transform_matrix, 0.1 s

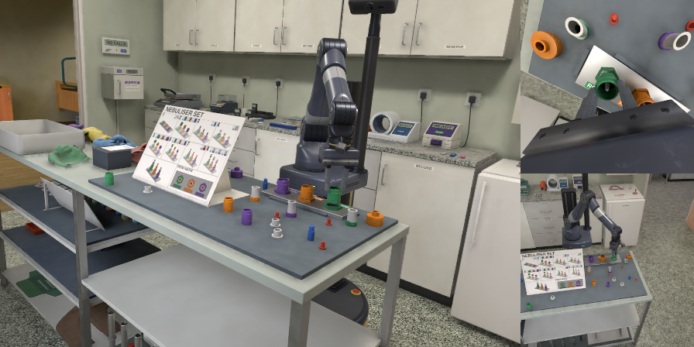R 432 338 93, -1 0 -100, 76 -65 0, 39. Base. Camera 1471 933 421, -73 -63 -25, -66 74 6
matrix: 0.649 0.761 -0.005 0.432 0.761 -0.649 0.001 0.338 -0.003 -0.005 -1.000 0.093; gripper: 0.039
base: 0.000 0.000 0.000

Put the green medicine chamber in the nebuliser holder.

matrix: 0.650 0.760 -0.005 0.432 0.760 -0.650 0.000 0.338 -0.003 -0.004 -1.000 0.091; gripper: 0.028
